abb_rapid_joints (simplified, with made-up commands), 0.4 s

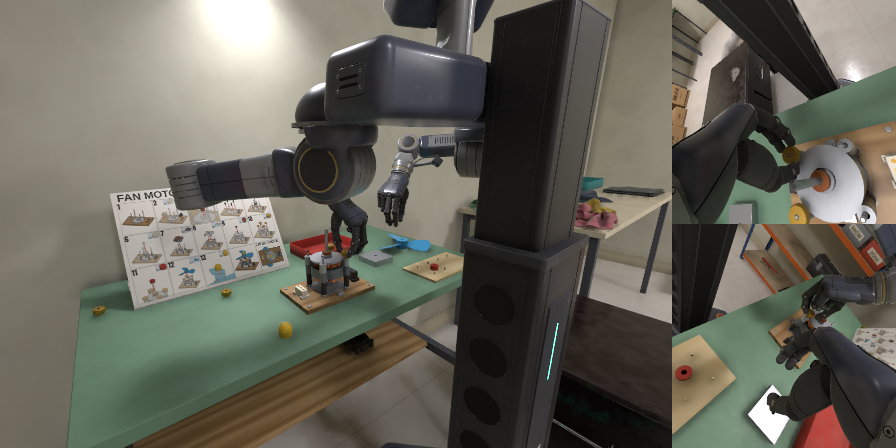R joints 73 95 -91 112 130 -76 -76, 319 -195 151, 0 0 -100, -34 94 0, 40, tips 15 19 124, 24 74 125, 6 74 125, -10 41 66, -21 39 59. L joints 25 83 -87 107 114 -87 -81, 281 30 119, 12 -2 -99, 95 30 11, 20, tips 16 -27 125, 25 -62 126, 7 -62 126, -10 -41 56, -22 -42 51. Torso joints 527. Base. Camera -312 503 388, 78 -58 -26, -60 -80 -2
T_ROB_R: MoveAbsJ [72.5,95.5,-91.0,112.2,130.4,-75.9,-75.9], v10, fine, tool0;
T_ROB_R: g_MoveTo 39.8;
T_ROB_R: Set_thumb [14.7,19.1,124.3];
T_ROB_R: Set_index [24.1,73.8,125.2];
T_ROB_R: Set_middle [6.4,74.0,125.0];
T_ROB_R: Set_ring [-10.2,40.6,66.0];
T_ROB_R: Set_little [-21.4,38.8,59.4];
T_ROB_L: MoveAbsJ [24.8,82.9,-86.7,106.9,114.0,-87.3,-81.3], v10, fine, tool0;
T_ROB_L: g_MoveTo 20.4;
T_ROB_L: Set_thumb [15.6,-26.7,124.6];
T_ROB_L: Set_index [25.1,-62.2,125.9];
T_ROB_L: Set_middle [6.5,-62.1,125.7];
T_ROB_L: Set_ring [-10.1,-41.1,56.3];
T_ROB_L: Set_little [-21.9,-41.9,51.2];
Set_torso [527.3];
Set_base [0.0,0.0,0.0];

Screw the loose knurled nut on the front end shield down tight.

T_ROB_R: MoveAbsJ [72.5,95.5,-90.9,112.2,130.4,-75.9,-75.9], v10, fine, tool0;
T_ROB_R: g_MoveTo 39.4;
T_ROB_R: Set_thumb [14.8,19.1,124.3];
T_ROB_R: Set_middle [6.4,74.1,125.0];
T_ROB_R: Set_ring [-10.3,40.5,65.1];
T_ROB_R: Set_little [-20.6,39.0,59.6];
T_ROB_L: MoveAbsJ [38.8,85.3,-89.2,122.8,98.1,-64.5,-29.7], v200, fine, tool0;
T_ROB_L: g_MoveTo 24.5;
T_ROB_L: Set_thumb [15.6,-26.1,124.6];
T_ROB_L: Set_index [25.1,-66.5,125.9];
T_ROB_L: Set_middle [6.5,-65.8,125.5];
T_ROB_L: Set_ring [-10.1,-41.0,57.3];
T_ROB_L: Set_little [-21.2,-41.0,51.8];
